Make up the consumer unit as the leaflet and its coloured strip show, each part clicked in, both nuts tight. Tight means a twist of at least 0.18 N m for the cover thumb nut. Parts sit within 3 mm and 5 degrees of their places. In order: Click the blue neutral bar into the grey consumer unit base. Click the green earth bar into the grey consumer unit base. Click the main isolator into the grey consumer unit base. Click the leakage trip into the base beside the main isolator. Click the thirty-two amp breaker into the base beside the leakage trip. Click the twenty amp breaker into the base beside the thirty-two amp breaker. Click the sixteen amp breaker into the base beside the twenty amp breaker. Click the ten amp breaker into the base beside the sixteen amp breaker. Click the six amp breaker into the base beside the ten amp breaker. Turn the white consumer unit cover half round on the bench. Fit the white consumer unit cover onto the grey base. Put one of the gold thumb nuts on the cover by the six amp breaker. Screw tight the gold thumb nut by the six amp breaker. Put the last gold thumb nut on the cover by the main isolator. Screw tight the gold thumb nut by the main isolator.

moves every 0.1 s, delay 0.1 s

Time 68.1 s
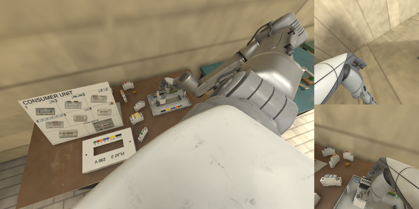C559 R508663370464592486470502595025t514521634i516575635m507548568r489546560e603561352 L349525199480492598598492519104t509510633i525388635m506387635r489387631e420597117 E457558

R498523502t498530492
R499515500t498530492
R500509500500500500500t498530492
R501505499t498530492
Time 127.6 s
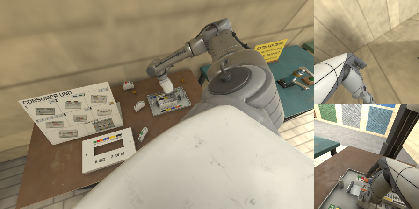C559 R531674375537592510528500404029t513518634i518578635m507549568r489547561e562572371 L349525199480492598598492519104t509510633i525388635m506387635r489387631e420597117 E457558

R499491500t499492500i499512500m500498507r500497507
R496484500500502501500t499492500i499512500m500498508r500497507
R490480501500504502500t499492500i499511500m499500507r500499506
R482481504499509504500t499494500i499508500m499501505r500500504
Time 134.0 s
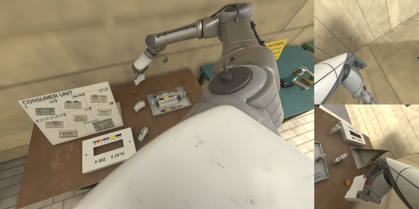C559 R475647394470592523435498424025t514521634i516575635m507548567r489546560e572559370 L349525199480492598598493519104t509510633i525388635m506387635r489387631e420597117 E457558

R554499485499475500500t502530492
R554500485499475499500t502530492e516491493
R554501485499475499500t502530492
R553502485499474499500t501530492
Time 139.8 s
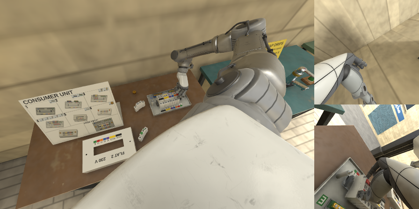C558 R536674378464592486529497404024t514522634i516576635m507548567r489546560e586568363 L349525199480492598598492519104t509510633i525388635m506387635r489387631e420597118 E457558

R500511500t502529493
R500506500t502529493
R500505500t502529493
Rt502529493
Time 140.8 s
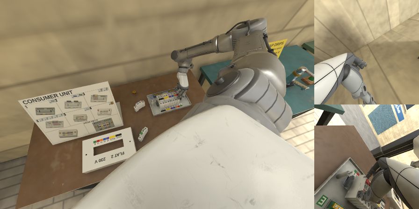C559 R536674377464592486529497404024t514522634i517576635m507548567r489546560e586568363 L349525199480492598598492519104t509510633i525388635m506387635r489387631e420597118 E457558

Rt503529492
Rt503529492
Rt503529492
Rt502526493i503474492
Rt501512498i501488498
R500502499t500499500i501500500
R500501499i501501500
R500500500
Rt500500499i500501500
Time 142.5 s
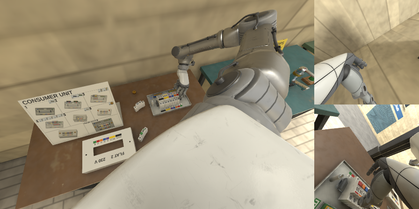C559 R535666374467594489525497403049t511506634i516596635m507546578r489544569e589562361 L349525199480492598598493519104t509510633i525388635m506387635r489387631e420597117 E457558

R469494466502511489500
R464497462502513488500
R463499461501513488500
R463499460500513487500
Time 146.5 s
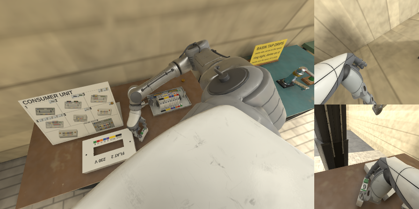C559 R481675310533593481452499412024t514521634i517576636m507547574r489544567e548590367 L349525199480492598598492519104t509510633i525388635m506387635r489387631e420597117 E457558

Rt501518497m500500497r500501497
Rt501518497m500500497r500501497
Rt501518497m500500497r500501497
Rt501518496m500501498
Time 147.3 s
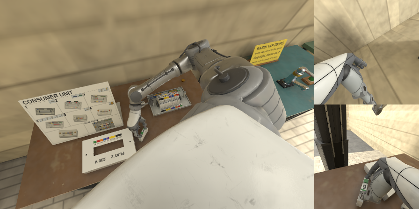C559 R481674310533593481452499412024t514522634i517576636m507548568r489547560e548590367 L349525199480492598598492519104t509510633i525388635m506387635r489387631e420597117 E457558

R510467510500496500500t503530491i503471490
R516463517500493500500t503530492
R522464523500490500500t503529492
R525466528499488500500t503529492
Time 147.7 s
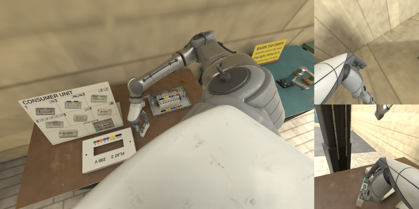C559 R485661314533593483457499410024t514522634i516576635m507549568r489547560e552580370 L349525199480492598598492519104t509510633i525388635m506387635r489387631e420597117 E457558

R528470530499487499500t503530492
R530477533500487499500t503530492
R532484536500487499500t503530492e516476501
R534492538500488499500t503530492e515481499
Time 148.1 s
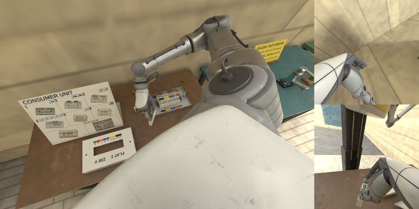C559 R497648328535593490474499403024t514522634i515576635m507549568r489547560e560568372 L349525199480492598598492519104t509510633i525388635m506387635r489387631e420597117 E457558

R536498538500488499500t502530492e514485498
R537500539500487499500t502530492
R536500540500487499500t502530492
R536501539500487499500t502530492
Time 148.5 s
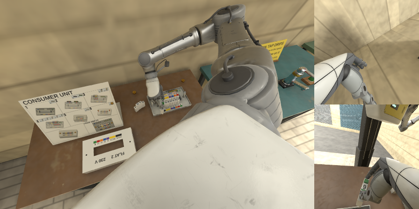C559 R512647345536593496492498400024t514522634i515576635m507549568r489547560e567561371 L349525199480492598598492519104t509510633i525388635m506387635r489387631e420597117 E457558

R536503539501487499500t502530492
R536507539501487499500t502530492
R535510538501487499500t502530492
R533512535501488499500t502530492e503499499
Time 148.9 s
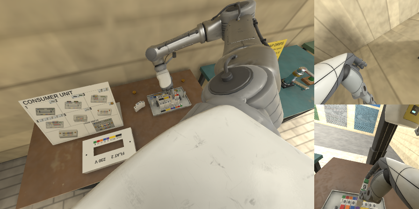C559 R527648362537593503511498401024t514522634i515576635m507549568r489547560e573558370 L349525199480492598598492519104t509510633i525388635m506387635r489387631e420597117 E457558

R529512530501489499500t502530492
R521509522501492499500t502530492
R514506514501495499500t502530492
R508503507501497500500t502530492
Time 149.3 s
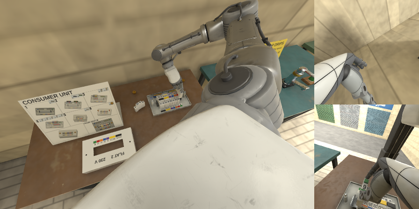C559 R539653376537593509527499404024t514522634i515576635m507549568r489547560e575558369 L349525199480492598598492519104t509510633i525388635m506387635r489387631e420597117 E457558

R503501502t501530492
Rt501530492
Rt501530491
Rt501530491
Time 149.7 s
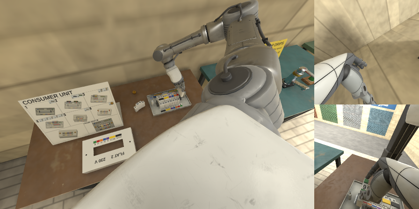C559 R540653377536593510528499404024t514522634i515576635m507549568r489547560e575558369 L349525199480492598598492519104t509510633i525388635m506387635r489387631e420597117 E457558

Rt501530491
Rt501530492
Rt501529492
Rt501529492
Rt501530492
R501501499t501530491
R502503499499500500500t500530491
R503508499t500530492
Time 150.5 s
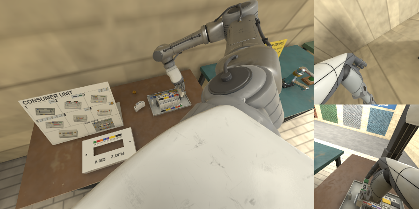C559 R540654377536593510528499404024t514522634i515576635m507549568r489547560e575558369 L349525199480492598598492519104t509510633i525388635m506387635r489387631e420597117 E457558

R504514499501500502500t500530492
R505519499502500504500t500529492
R504520498503500505500t500530491
R502518497503500504500t500530491i505471490
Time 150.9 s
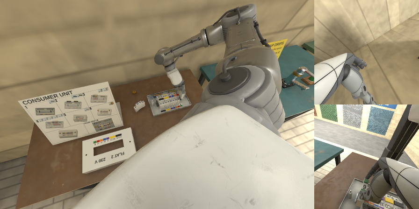C559 R541660377534594510528500404024t514522634i515576635m507549568r489547560e575561368 L349525199480492598598492519104t509510633i525388635m506387635r489387631e420597117 E457558

R499514496502500502500t500530491
R498511497502500501500t500529492
R499509498502500501500t500529492
R500508498t500530492
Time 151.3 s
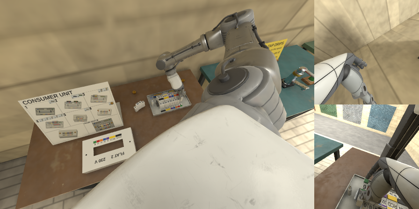C559 R541667376530594514528505404024t514522634i516576635m507549568r489547560e576564368 L349525199480492598598492519104t509510633i525388635m506387635r489387631e420597117 E457558

R500508498502500499500t500530491
R500507498502500498500t500529492
R499506499501500497500t500529492
R499505499501500497500t500530492
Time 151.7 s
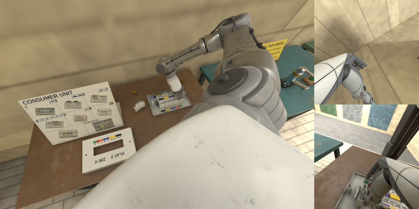C559 R541670376532594516528506404024t514522634i516576635m507549568r489547560e574567368 L349525199480492598598492519104t509510633i525388635m506387635r489387631e420597117 E457558

R499504500t500530491
R500503500t499529492
R500501501t499529492
R500500502499500500500t499530492
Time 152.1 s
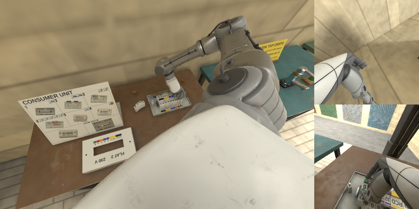C559 R540672376534593516528506404024t514522634i516576635m507549568r489547560e573569368 L349525199480492598598492519104t509510633i525388635m506387635r489387631e420597117 E457558

R500500502t499530491
R500500502499500500500t499530492
R500500502499500500500t499530492i505470490
R499500502498500499500t499530491
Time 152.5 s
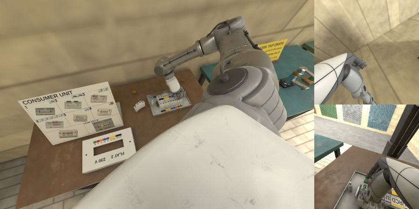C559 R540673377534593515528505404024t514522634i516576635m507549568r489547560e572570368 L349525199480492598598492519104t509510633i525388635m506387635r489387631e420597117 E457558

R499500503496500499500t499530491
R500501502496500499500t499530491
R500501502497500499500t499530491
Rt499530492
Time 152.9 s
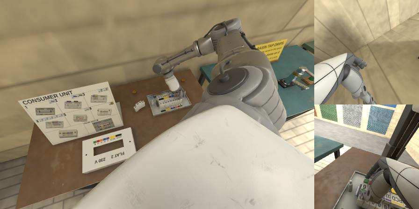C559 R540673378536593510528499404024t514522634i517576635m507549568r489547560e569572369 L349525199480492598598492519104t509510633i525388635m506387635r489387631e420597117 E457558

Rt499530492
Rt499530492
Rt499530491
Rt499530491
R501502500t499530491
R501505499t499530491
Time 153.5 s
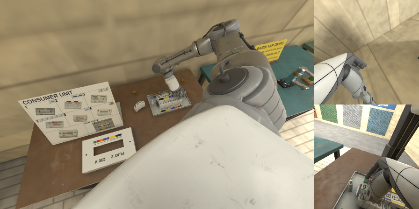C559 R540673378536593509528498404024t514522634i517576635m507549568r489547560e568572369 L349525199480492598598492519104t509510633i525388635m506387635r489387631e420597117 E457558

R501508499t499529492
R501512499t499529492
R501514499t503529492
R502514500t502529492
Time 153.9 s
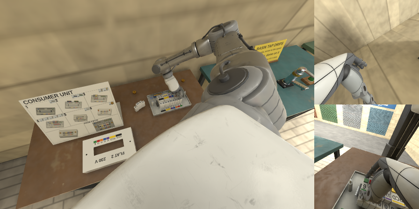C558 R539674379537593509528499404024t514522634i517576635m507549568r489547560e568573370 L349525199480492598598492519104t509510633i525388635m506387635r489387631e420597118 E457558

R502511500t502529492
R502507500t502529492
R502506500t503529492
R502506500t502529492
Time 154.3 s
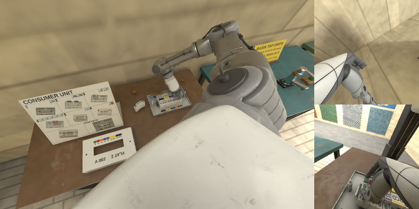C559 R539674378536593509528499404024t514522633i517576635m507549568r489547560e568573369 L349525199480492598598492519104t509510633i525388635m506387635r489387631e420597118 E457558

Rt502529492
Rt502529492
Rt502529492
R501505500t502529492
R501503500500500500500t502529492
Rt502529492
R501503500t503529492
Rt503529492
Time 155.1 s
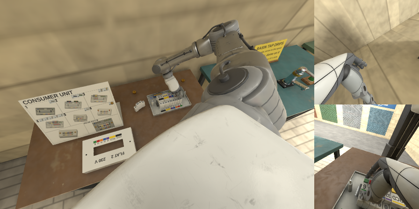C559 R539674378537593509528499404024t514522634i517576635m507549568r489547560e568573369 L349525199480492598598492519104t509510633i525388635m506387635r489387631e420597118 E457558

Rt503530492
Rt503530492
Rt501515497i501485496
R501502500t500500499i500499500
Rt500499500i500501500
R501501499
R501500499t500499500
Ri501500500
R500497499t499496500i500505500m500500501
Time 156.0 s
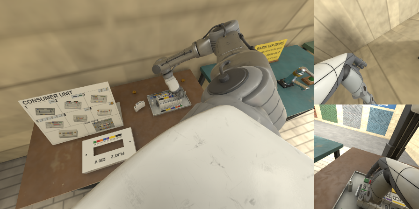C559 R540674378536593509528499404028t513519634i517578635m507549568r489547560e569573369 L349525199480492598598492519104t509510633i525388635m506387635r489387631e420597117 E457558

R500494499t499493500i500510500m500499506r500498505
R497488498500501500500t498491500i499512500m500498508e500490502
R493481496500502500500i499509500m500499508r500499506
R486478491499504501500t499497501m500500506r500499505
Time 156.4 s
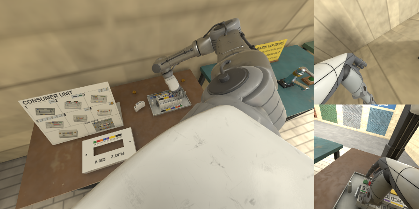C559 R539671377537593509528499404039t512512633i517588636m507547573r489545564e569571369 L349525199480492598598492519104t509510633i525388635m506387635r489387631e420597117 E457558

R478479484499507502500i500501500r500499505
R470482478499510502500t500501500m500500502r500499503
R463487474498513503500
R459490471498515504500
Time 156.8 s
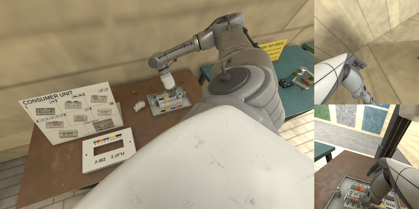C559 R527662369535594504516498401043t512510634i516592636m507547580r489544571e568567370 L349525199480492598598492519104t509510633i525388635m506387635r489387631e420597117 E457558

R459491469498515504500r500500501e490501503
R459492468499515504500
R459493468499515504500
R458495468499515504500
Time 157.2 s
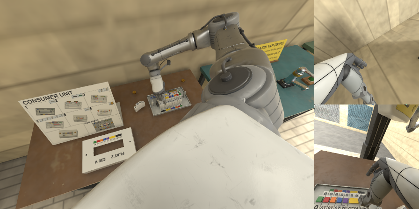C559 R511658357531595496497497400043t512510634i516592636m507547580r489544571e565567371 L349525199480492598598492519104t509510633i525388635m506387635r489387631e420597117 E457558

R458497468499515505500
R458499468499515505500e489508501
R458500468499515505500
R458500468500516505500
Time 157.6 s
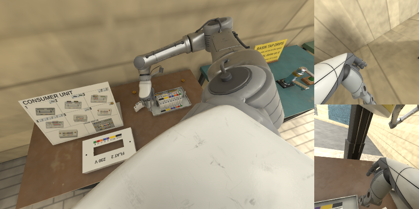C559 R490657342523597489473495404043t512510634i516592636m507547580r489544572e558572372 L349525199480492598598492519104t509510633i525388635m506387635r489387631e420597117 E457558

R458500467500516505500
R458500468501515505500
R458500468501515505500e483513499
R458500467501515505500e481514498
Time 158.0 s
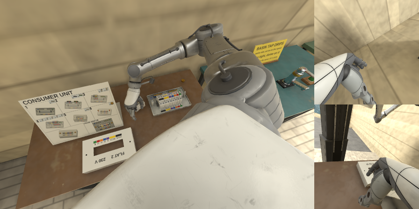C559 R474657329516598486454494411043t512510634i516592636m507547580r489544572e554577371 L349525199480492598598492519104t509510633i525388635m506387635r489387631e420597117 E457558

R458500467501515505500e480518496
R458501467502515505500
R458501467502516505500
R458501466502516505500
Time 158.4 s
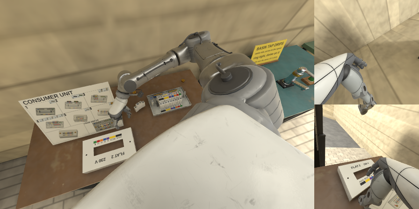C559 R455657316507599485436493423043t512510634i516592636m507547580r489544572e544584370 L349525199480492598598492519104t509510633i525388635m506387635r489387631e420597117 E457558

R458502466502515505500
R458505466502515505500
R458508467503516505500
R459510467504516504500
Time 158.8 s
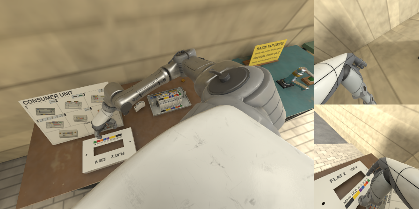C559 R434659299498599487419491442043t512510634i516592636m507547580r489544572e531606358 L349525199480492598598492519104t509510633i525388635m506387635r489387631e420597117 E457558

R459511467504515504500
R460511469503515504500
R464510471503514504500
R472508476503511503500
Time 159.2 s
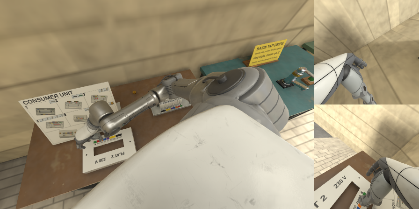C559 R418663288493599492410490458043t512510634i516592636m507547580r489544572e521620344 L349525199480492598598492519104t509510633i525388635m506387635r489387631e420597118 E457558

R481505484503508502500
R489503491502505502500
hold
R501500499
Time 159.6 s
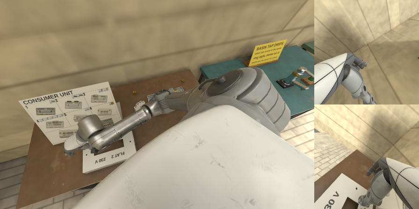C559 R408666280490599496405489470043t512510634i516592636m507547580r489544572e514628331 L349525199480492598598492519104t509510633i525388635m506387635r489387631e421597118 E457558

hold
hold
hold
Rt500499500i500501500m500500501
Rt499495501i502506501m499501513r500499505
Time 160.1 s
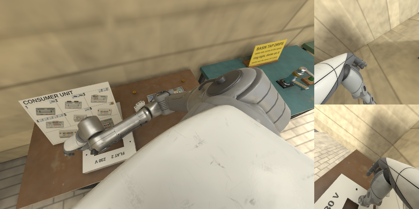C559 R408666280489599496405489470043t512510634i516592636m507547580r489544572e514628331 L349525199480492598598492519104t509510633i525388635m506387635r489387631e420597118 E457558

Rt498488501i505514501m498510534r499501526
Rt497484499i507517499m499540548r498529553
Rt498486498i506512498m500556539r498560551
Rm502546517r500559528
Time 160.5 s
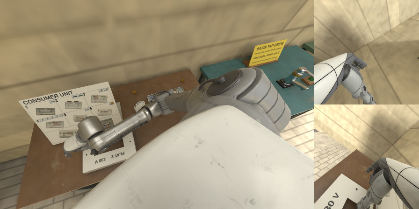C559 R408666280489599496405489470087t509493634i524610635m505584633r487572627e514628331 L349525199480492598598492519104t509510633i525388635m506387635r489387631e420597118 E457558

Rm501526502r502534506
Rm501513499r501517498
Rm500507500
hold
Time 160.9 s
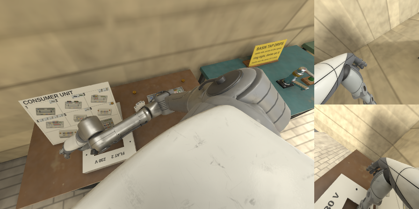C559 R408666280489599496405489470104t509490633i525612635m507611635r489610632e514628331 L349525199480492598598492519104t509510633i525388635m506387635r489387631e420597118 E457558

hold
R501505500t501506501i500494501m500496500r500496500
R501511500t502510501i500491501m500492500r500493500
R501517500t502512501i500489500m500490500r500490500
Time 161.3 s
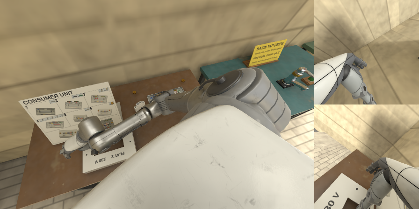C559 R408667280489599496405489470099t509494634i525608636m506610635r489610631e515628330 L349525199480492598598492519104t509510633i525388635m506387635r489387631e420597118 E457558

R501523500t502511500i500490500m500489500r500490500
R502524500500499500500t501504500i500497500m500495500r500495500
R502522500t501503500i500497500m500495500r500495500
R501520500t500503500i500499500m500499500r500496500
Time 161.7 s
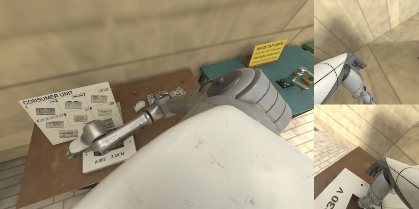C559 R408677280490599496406489469077t511505634i525598636m506599635r489600631e516631328 L349525199480492598598492519104t509510633i525388635m506387635r489387631e420597118 E457558

R501519500t500512500i500494500m500497500
R502514500t500501500i500499500
R502509500t500505500i500497500m500497500r500499500
R501505500t499495500i500501500m500499500
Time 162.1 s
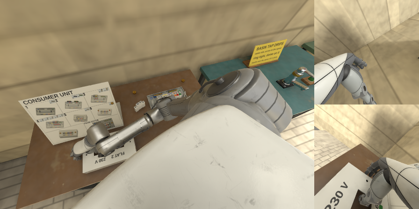C559 R408684280490599496406489469068t512511634i525594636m506596635r489596631e517632325 L349525199480492598598492519104t509510633i525388635m506387635r489387631e420597118 E457558

R501501500
hold
hold
Rt500501500m500498500r500498500
Rt501504500i500496500m500495500r500495500
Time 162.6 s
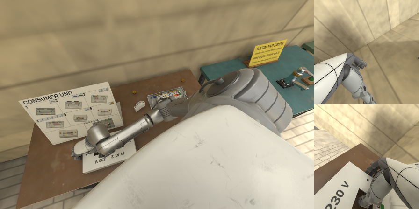C559 R408685280490599496406489469071t511507634i525594636m506595635r489596631e517633324 L349525199480492598598492519104t509510633i525388635m506387635r489387631e420597118 E457558

Rt501507500i500493500m500492500r500492500
Rt502510500i500490500m500490500r500490500
Rt502510500i500490500m500489500r500489500
Rt501509500i500495500m500495500r500495500
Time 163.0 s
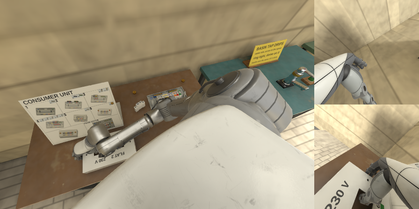C559 R408685280490599496406489469050t513518634i525584636m506583635r489584631e517633325 L349525199480492598598492519104t509510633i525388635m506387635r489387631e420597118 E457558

Rt500503500i500495500m500501500r500501500
Rt500504499i500496499m500498499r500499500
Rt501515497i500490498m500494498r500497500
Rt502526494i499485497m500491498
Rt502527494i499484497r500496499
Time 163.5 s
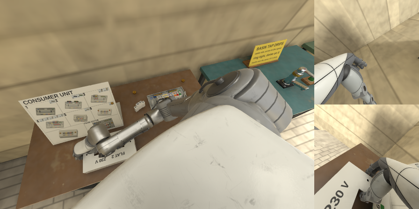C559 R408685280489599496406489469045t514521634i525581635m506582635r489582631e517633324 L349525199480492598598492519104t509510633i525388635m506387635r489387631e420597118 E457558

Rt502526493i498482496m500490498r500495499
Rt501521495m500490498r500494499
Rt500520496i498481496m500489498
Rt500519496
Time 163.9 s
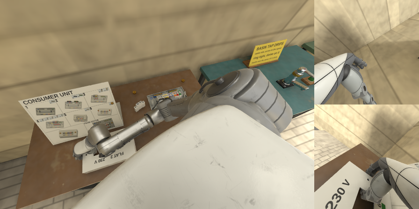C559 R408685280489599496406488469039t515526633i524581635m506581635r489582631e518633324 L349525199480492598598492519104t509510633i525388635m506387635r489387631e420597118 E457558

Rt500520495
Rt500521495i499483496m500491497
Rt500520495
R502498500t500521495i499483496
Rt500521495
Rt500521495
Rt499521495
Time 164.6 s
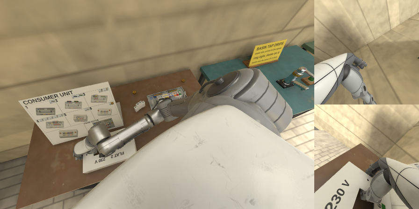C559 R408685280489599496406488469039t514525633i525580635m507580635r489581631e518633324 L349525199480492598598492519104t509510633i525388635m506387635r489387631e420597118 E457558

Rt499521495
R501495500t499521495
R501490500t499521495
R501481500t499521495
R501469500t499521495
R501460500t499521495
